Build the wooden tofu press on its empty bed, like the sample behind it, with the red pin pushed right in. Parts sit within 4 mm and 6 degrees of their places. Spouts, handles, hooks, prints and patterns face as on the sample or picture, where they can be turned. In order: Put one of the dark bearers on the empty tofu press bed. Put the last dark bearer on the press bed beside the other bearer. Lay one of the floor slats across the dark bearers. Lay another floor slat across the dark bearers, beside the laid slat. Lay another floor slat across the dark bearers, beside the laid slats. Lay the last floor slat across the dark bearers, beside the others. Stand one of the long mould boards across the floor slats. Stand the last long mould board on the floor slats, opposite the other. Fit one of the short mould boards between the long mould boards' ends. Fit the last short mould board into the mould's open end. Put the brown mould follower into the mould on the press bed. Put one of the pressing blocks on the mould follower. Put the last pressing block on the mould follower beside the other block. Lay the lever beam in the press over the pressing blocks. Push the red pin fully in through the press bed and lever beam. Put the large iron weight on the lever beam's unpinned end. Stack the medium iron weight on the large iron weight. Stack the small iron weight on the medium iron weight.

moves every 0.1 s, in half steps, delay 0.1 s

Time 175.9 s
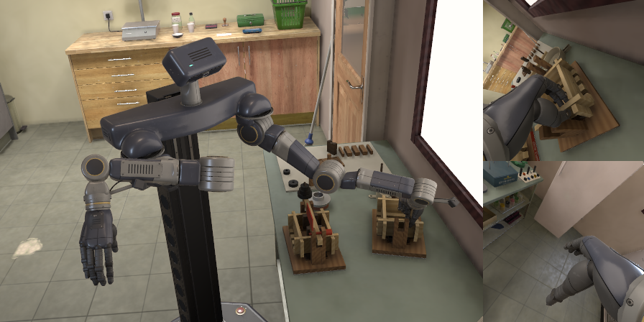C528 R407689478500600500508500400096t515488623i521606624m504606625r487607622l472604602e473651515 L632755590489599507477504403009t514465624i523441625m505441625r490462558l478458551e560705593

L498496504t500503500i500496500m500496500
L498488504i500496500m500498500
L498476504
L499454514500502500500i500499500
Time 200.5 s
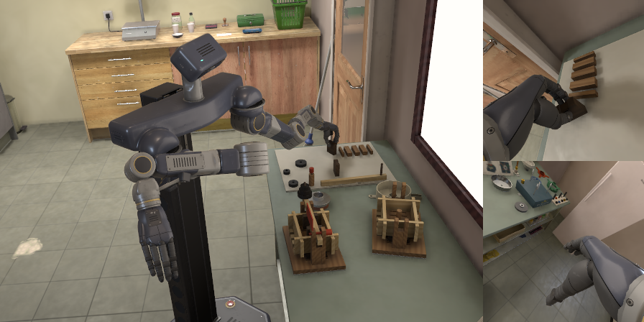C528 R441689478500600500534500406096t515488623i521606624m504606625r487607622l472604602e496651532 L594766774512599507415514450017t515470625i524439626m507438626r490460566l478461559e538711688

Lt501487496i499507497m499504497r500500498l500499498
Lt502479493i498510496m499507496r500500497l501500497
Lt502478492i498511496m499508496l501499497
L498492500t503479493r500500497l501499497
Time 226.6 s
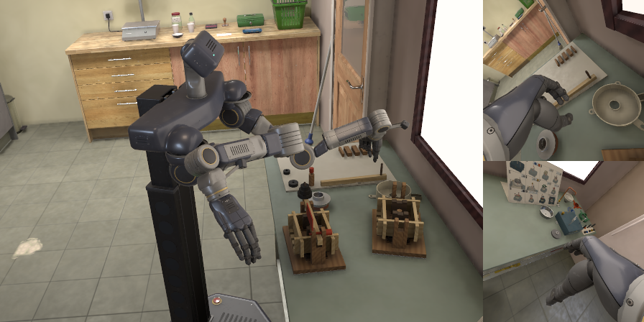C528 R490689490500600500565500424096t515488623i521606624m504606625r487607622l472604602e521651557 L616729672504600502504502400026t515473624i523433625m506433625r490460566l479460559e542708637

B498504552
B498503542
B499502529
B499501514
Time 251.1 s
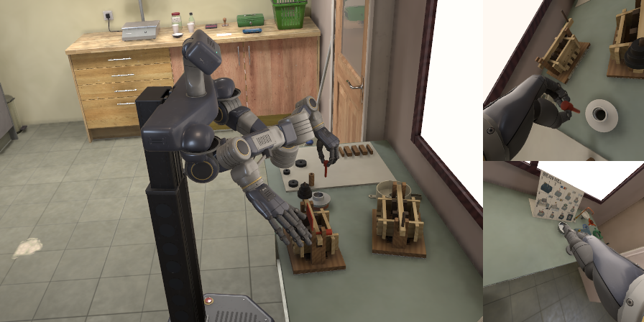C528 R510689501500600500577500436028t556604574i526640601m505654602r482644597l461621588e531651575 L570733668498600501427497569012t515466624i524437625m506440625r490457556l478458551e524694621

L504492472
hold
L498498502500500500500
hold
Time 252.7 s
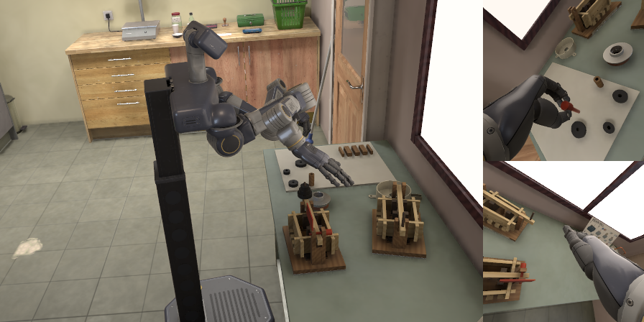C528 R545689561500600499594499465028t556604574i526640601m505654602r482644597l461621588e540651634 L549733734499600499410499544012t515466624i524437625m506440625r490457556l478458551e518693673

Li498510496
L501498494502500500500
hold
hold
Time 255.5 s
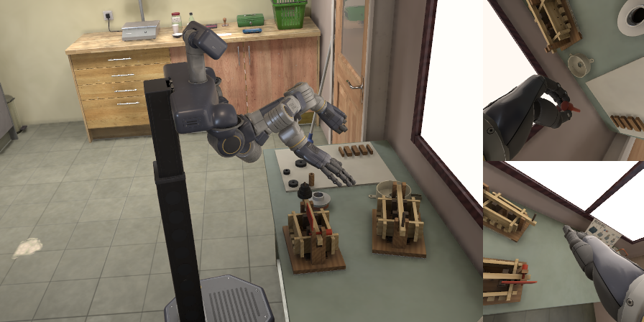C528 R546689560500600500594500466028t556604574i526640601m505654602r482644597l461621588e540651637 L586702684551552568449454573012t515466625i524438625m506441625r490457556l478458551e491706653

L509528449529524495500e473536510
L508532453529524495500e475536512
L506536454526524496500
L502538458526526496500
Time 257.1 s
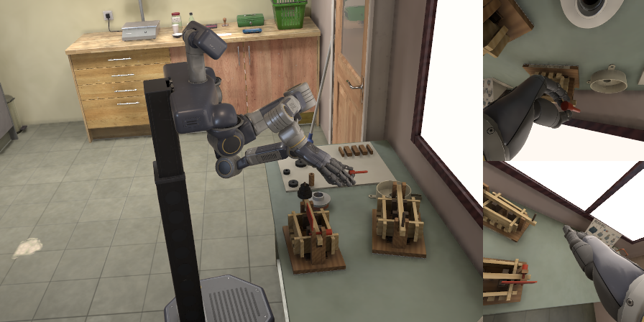C528 R546689560500600500594500466028t556604574i526640601m505654602r482644597l461621588e540651637 L590737648599505513497415552012t515466625i524438625m506441625r490457556l478458551e472734674

L516534477504538498500
L526526478502538498500
L544514484500532498500
L557502487498526498500e565480516
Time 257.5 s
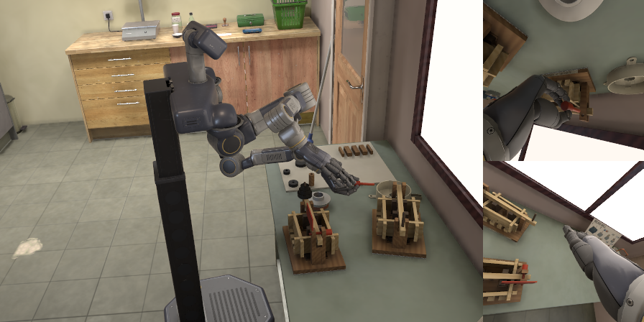C528 R546689560500600500594500466028t556604574i526640601m505654602r482644597l461621588e540651637 L596744641599504486510413548012t515466625i524438625m506441625r490457556l478458551e475735679

L555498491498516500500e567478518
L547498494e553476511
L527496494e532484505
hold
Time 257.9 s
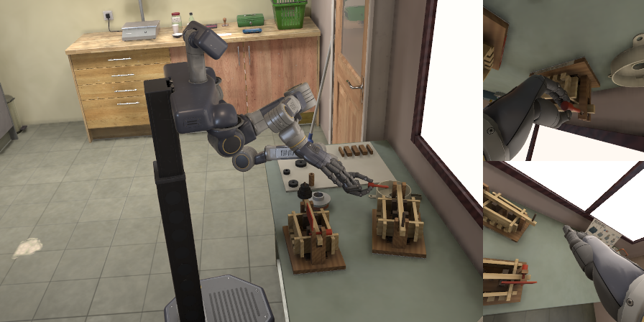C528 R546689560500600500594500466028t556604574i526640601m505654602r482644597l461621588e540651637 L608744639597503477514413548012t515467625i524438625m506441625r490457556l478458551e488731681

hold
hold
hold
hold
L498498504
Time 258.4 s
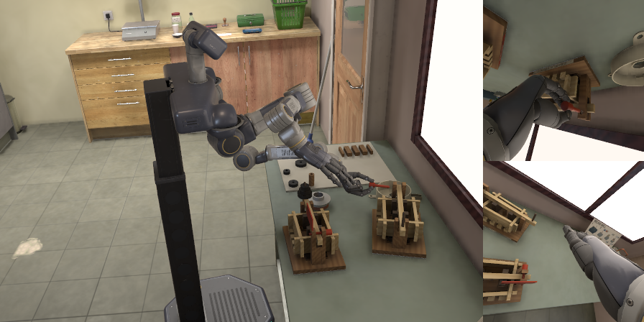C528 R546689560500600500594500466028t556604574i526640601m505654602r482644597l461621588e540651637 L608744639597503477514414548012t515467625i524438625m506441625r490457556l478458551e489730682

L498498504
hold
hold
R524514524 Lt501485495i498509497m501504498
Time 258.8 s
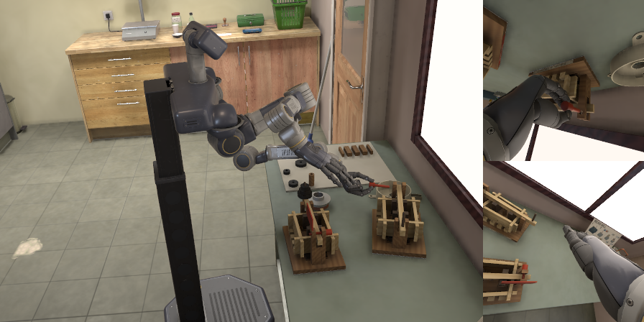C528 R546689560500600500594500466028t556604574i526640601m505654602r482644597l461621588e540651637 L608744639597503477514414548012t515467625i524438625m506441625r490457556l478458551e489730682

R554528549
R567536562
R571538565e458554569
R573540565500498500500e457546556
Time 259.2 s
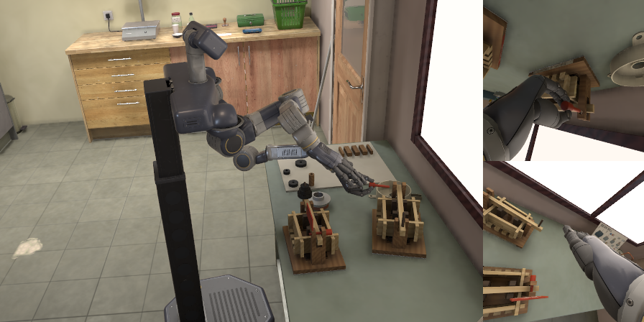C528 R558696571500600500594500466028t556604574i526640601m504654602r482644597l461621588e536660648 L608744639597504477514414548013t515466624i524438625m507440625r490457556l478458551e489730682

R573542563500494502500e462542545
R571544561500490504500e469538535
R571544561500488504500e476536524
R573546561500488504500e483534515
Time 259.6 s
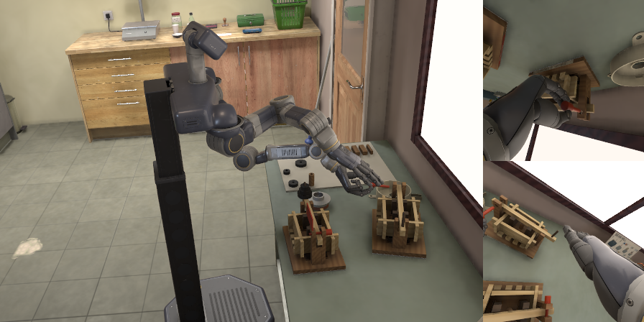C528 R575706584497600500596503471028t556604574i526640601m504653602r482644597l461621588e527669658 L608744639597503477514414548013t515466624i524438625m507440625r490457556l478458551e489731682

R573546563500490502500e485530511
R569548560500490502500e489528507
R569548560500490504500e496526502
R569550558500490504500e505524492
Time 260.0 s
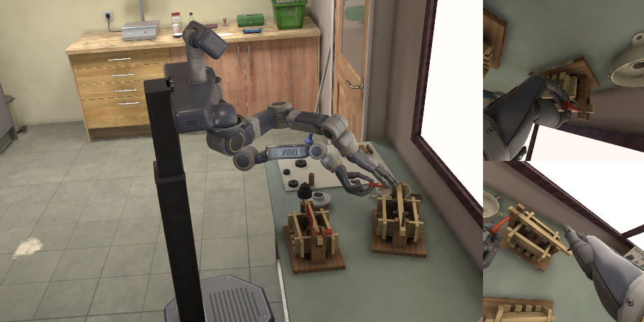C528 R592717597494600499598506479028t556604574i526640601m504653602r482644597l461621588e524676661 L608744639597503477514414548013t515466624i524438625m507440625r490457556l478458551e489730682

R569550556502490502500e509522489
R569552556502492502500e511526485
R567554558500494502500e514528481
R567554556500494500500e518522478
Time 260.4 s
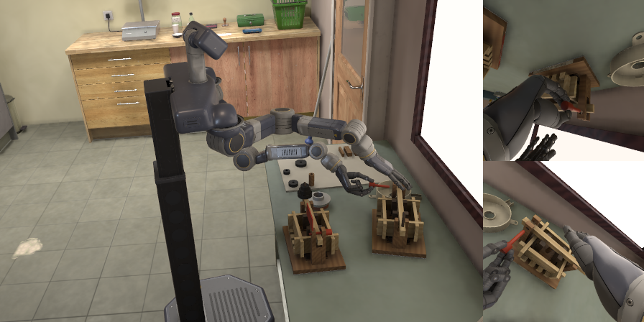C528 R608729610490600499599510486028t556604574i526640601m504653602r482644597l461621588e526681659 L608744639597503477514414548013t515466624i524438625m507440625r490457556l478458551e489730682

R567554556502494500500e525520470
R565554558502494500500e529520464
R565552558502494500500e534518457
R565550558502496500500e537518447
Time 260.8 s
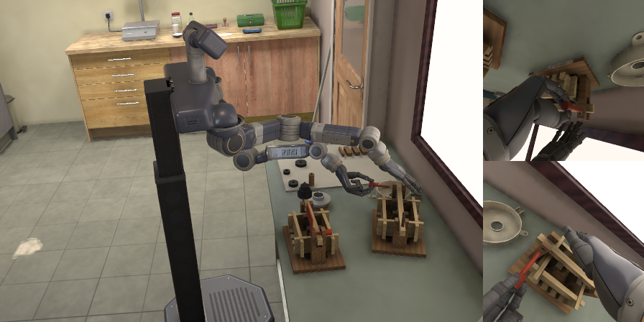C528 R624742623488599500599512491028t556604574i526640601m504653602r482644597l461621588e530685653 L608744639597503477514414548013t515466624i524438625m507440625r490457556l478458551e489730682

R559550553500496500500e538516439
R541548538e533514445
R522542520500498498500
R507534507
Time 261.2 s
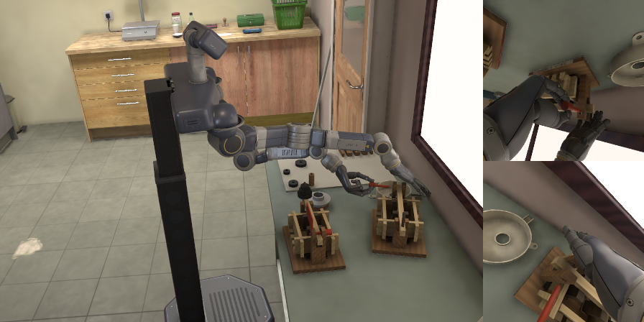C528 R635753634487599500599513493028t556604574i526640601m504653602r482644597l461621588e538689641 L608744639597503477514414548013t515466624i524438625m507440625r490457556l478458551e489730682

R500528500
R498522500
R496520500
R496518500
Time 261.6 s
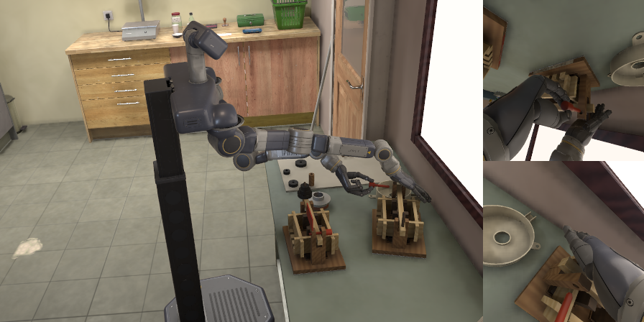C528 R636760634488599500599512494028t556604574i526640601m504653602r482644597l461621588e539692637 L608744639597503477514414548013t515466624i524438625m507440625r490457556l478458551e489730682

R496516500
R494518499
R492520499
R492522499502500502500
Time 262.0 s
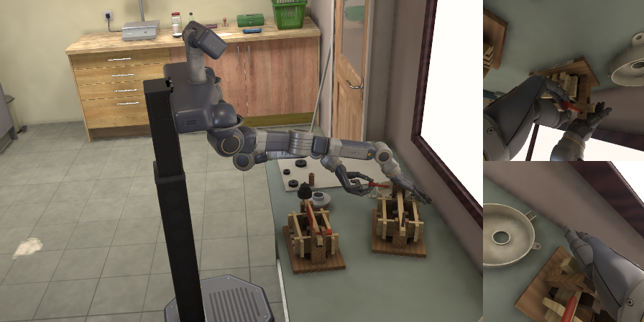C528 R637761634489599500599511494028t556604574i526640601m504653602r482644597l461621588e540693635 L607744639597503477514414548013t515466624i524438625m507440625r490457556l478458551e489730682

Rt499500501
Lt502485495
hold
R490520497 Lt503482494i498510497m499507498
L506502499500502496500t503478491i498513496m499509496
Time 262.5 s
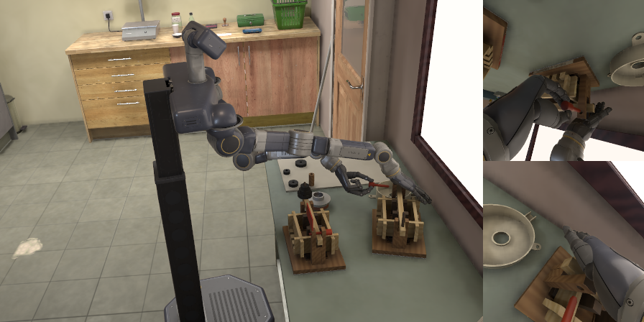C528 R637762634489599500599511494028t556604575i526640601m504653602r482644597l461621588e540693635 L607744639597503477514414548013t515466624i524437625m507440625r490457556l478458551e489730682

L510502499501506492500t503477491
Rt499501499 L510502499e511498513
L510500499i497515495
L510500499
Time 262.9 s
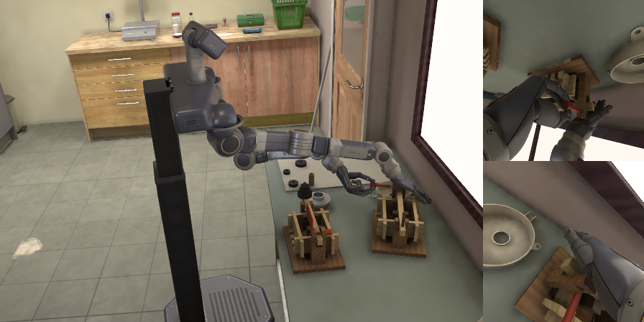C528 R637762634489599500599511494028t556604575i526640601m504653602r482644597l461621588e540693635 L609744639597500474513413548012t516465624i524437625m506440625r490457556l478458551e490730683

L508500497
L510498497
Rt499500500 L512500497
L514500497e516492505
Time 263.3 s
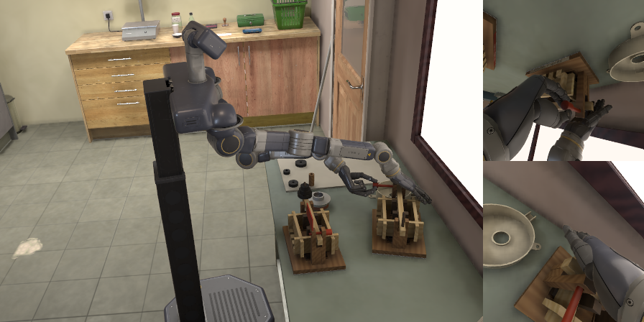C528 R637762634489599500599511494028t556604574i526640601m504653602r482644597l461621588e540693635 L611744638597500474513413548012t516465624i524437625m506440625r490457556l478458551e493729683

Rt498500500 L516496497t501478492e519490508
L520496498
Rt498501500 L522496496
Rt501500500
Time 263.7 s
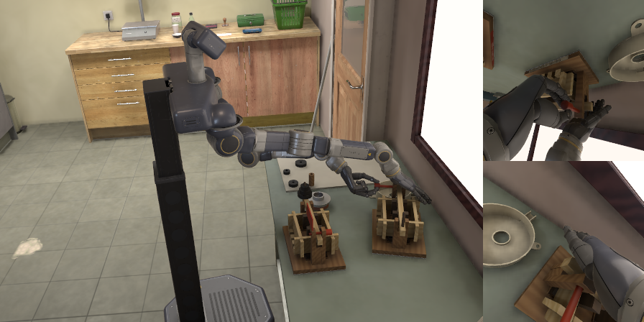C528 R636761634489599500599511494028t555604574i526640601m504653602r482644597l461621588e540693634 L613745638597500474513413547012t516465624i524437625m506440625r490457556l478458551e495728684

Rl499502497 L512496499
Rt499500501
hold
Rl500502497 Lt502477491m500509496
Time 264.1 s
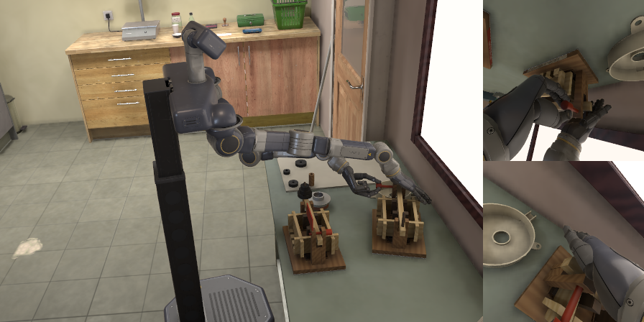C528 R636762634488599500599512494028t556604574i526640601m504653602r482644597l460621588e540693634 L614745638597501474513413547012t516465624i524437625m506440625r490457556l478458551e496727684

L514492495500498504500t502476490i497515494m500510496
L523488492501498510500e532472499
L525490492e536472505
Rt500501499 L524494496e528478506
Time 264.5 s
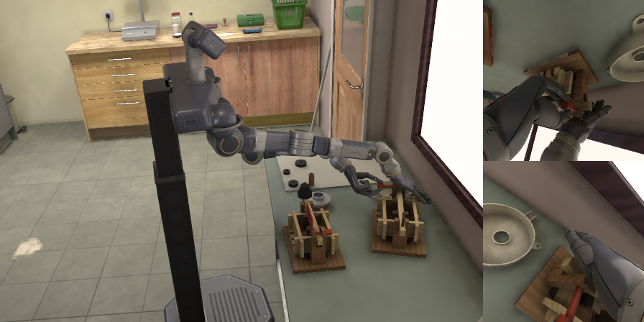C528 R636761634488599500599512494028t555604575i526640601m504653602r482644597l461621588e540693634 L616744637597505475517413547012t516465624i523437625m506440625r490457556l478458551e499724684

L524496496e526478504
L526496496e526478502
Rt501500500 L526496496e526476502
Rt500500501 L524496496e526476504
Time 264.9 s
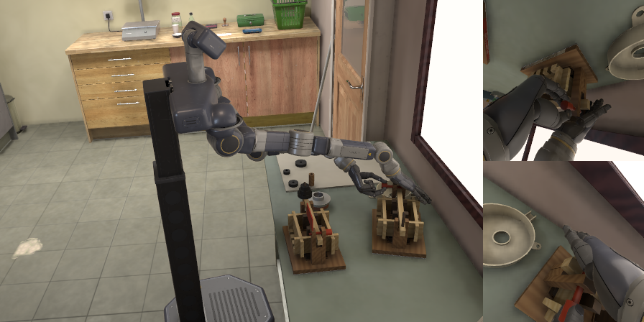C528 R636762634488599500599512494028t556604574i526640601m504653602r482644597l461621588e540693634 L620744636597506475517413547012t516465624i523437625m506440625r490457556l478458551e503721685

L524496496e526474504
Rt499500500 L524496496e526472502
Rt498501500 L522496496e524474500
Rt498501500 L520496496e522476500
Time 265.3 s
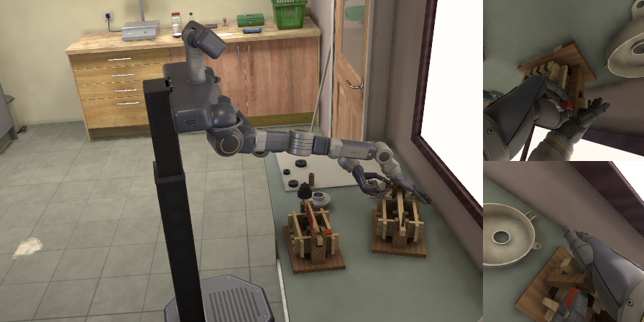C528 R636761634488599500599512494029t557603574i526640601m504653602r482644597l461621588e540693634 L623744635597506475517413547012t516465624i523437625m506440625r490457556l478458551e507717686

L518496498
L514496499
L508494501t502475489i499513496m499511495
L502494502
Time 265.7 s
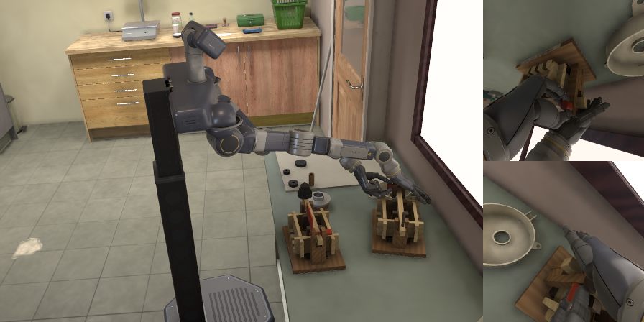C528 R636761634488599500599512494028t556604574i526640601m504653602r482644597l461621588e540693634 L624744635597506475517413547012t516465624i523437625m506440625r490457556l478458551e509715686

L498496502
L494496501
L494498501t502477491i497515495
hold
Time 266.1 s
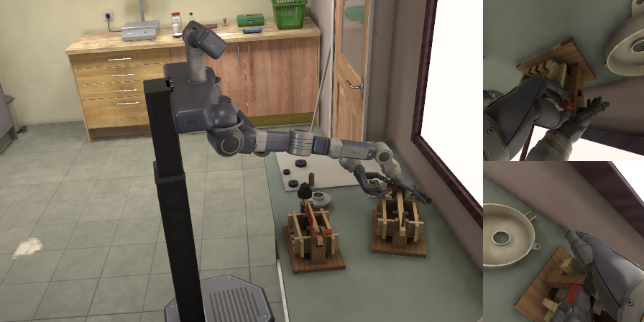C528 R637762634489599500599511494028t556604574i526640601m504653602r482644597l461621588e540693635 L624744635597505475517413547010t516463623i525435626m505441625r490457556l478458551e508716686

Rt499500500
hold
Rt499500500 Lt501483493i497513496m500508496
Rt499500500 Lt500494498i499504499m500503499
R490516497t498501500 Lt500501500i500499500m500499500
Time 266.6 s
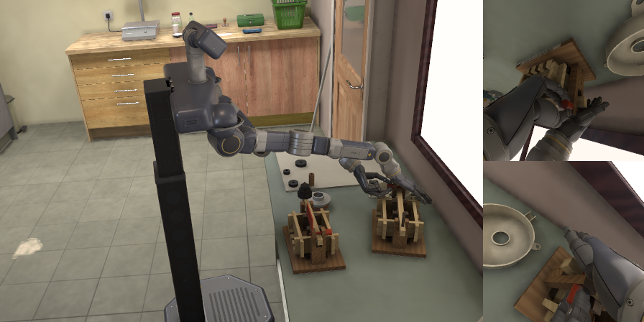C528 R637762634489599500599511494028t555604574i526640601m504653602r482644597l461621588e540693635 L624744635597505475517413547011t516464624i525435626m505441625r490457556l478458551e508717687

R490512497t498501500 Lt500502500i500498500m500498500
R490506497t498501500 Lt500503500i500497500m500497500
R490498497t499500500 L492500501t500504500i500497500m500496500
R490488497t501500500 L486500503t500514500i499489499m500487500r500502504l500500503
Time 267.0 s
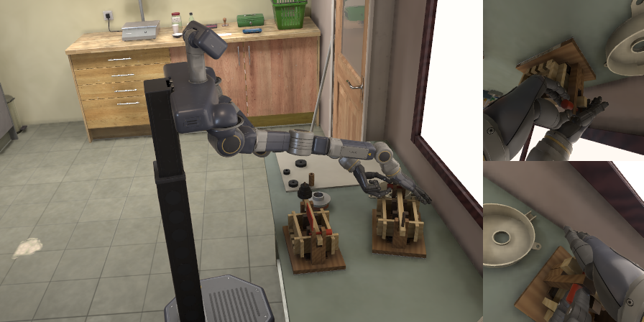C528 R636761634488599500599512494028t554604574i526640601m504653602r482644597l461621588e540693635 L624744635597505475517413547017t516466624i525432626m505438625r490457556l478458551e508717687

R492478497t501500500 L477498506t500521500i499483499m501477499r500501503l500501503
R492466497 L469498507t500522500i500480499m501476499r500502507l501502506
R477456484t501500500 L461502507i500482499m502480499r500500504l500501503
R459450466500502498500t501499500e475486552 L461506513500498502500i500484499m501488499r500500504
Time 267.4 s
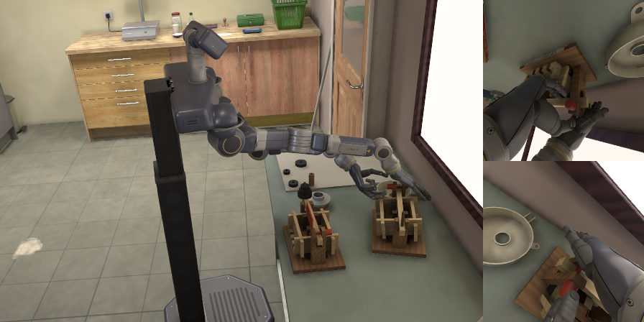C528 R635756633488599501599512494028t555604574i526641601m504653602r482644597l461621588e538691638 L619743636597504475516413547057t516488624i524417625m506415624r490459561l479460555e504721688

R442446453500504498500e467480559 L467506535497492506500m501493500r500500502l500500502
R431446446502504500500t499500500 L472506562495484512500m501496501r500500502
R427446441502504500500t498501500 L481500581493478515500i501500500m501500501
R427446439500504500500t498501500 L484494587490474519500i500508501m500506501r500501501l500500502
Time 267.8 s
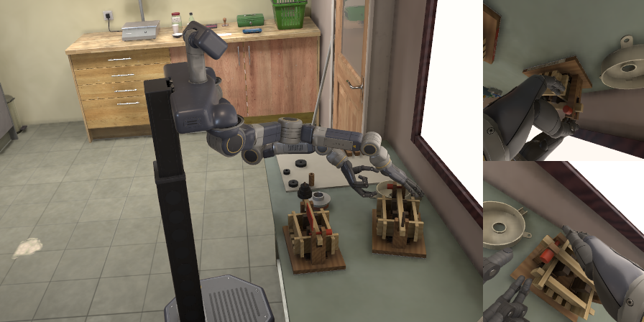C528 R622745623489599502599511491029t557603574i526641601m504653602r482644597l461621588e531688651 L613744646598510483518416551072t516492624i524404624m507406625r490459564l478460558e498728691

R425446439500504500500e482480524 L484496589490472521500i500509501m499507500r500501501
R425446439502506498500t501500500e488474519 L482502587488474521500r500501501
R425446439500506498500t501500500e493474513 L481506583486476521500i500503500l501501501
R425448439500506500500e497476508 L477512580484476523500
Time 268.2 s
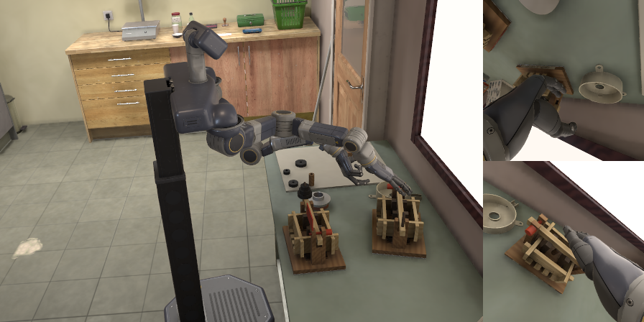C528 R606733609492600504599509487028t556604574i526641601m504653602r482644597l461621588e526683658 L610744667597525501519424562064t516492624i524413625m506413625r490460566l478460559e496730695

R427448437500506500500e504478500 L477516576484476523500
R427448437500506500500e508476497 L475518572484478523500
R425448437498506500500e510474495 L474520570484480525500
R425448439498508500500t501500500e513474491 L474522568484480525500
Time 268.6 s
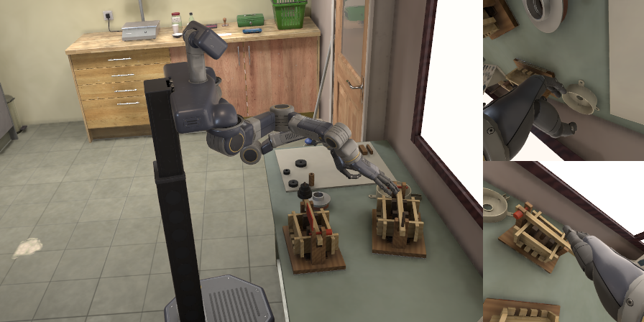C528 R590722596493600504598508483028t556604574i526641601m504653602r482644597l461621588e526678659 L605749684589543513520436574064t516492624i524414625m506413625r490460566l479461560e495732699

R427448439500508498500e520472484 L474522566484478525500
R425448437498508498500e524468476 L474524562484480525500
R425448439498508498500t499500500l499502497 L475524560484480525500
R425448441498508498500 L473524560484480525500
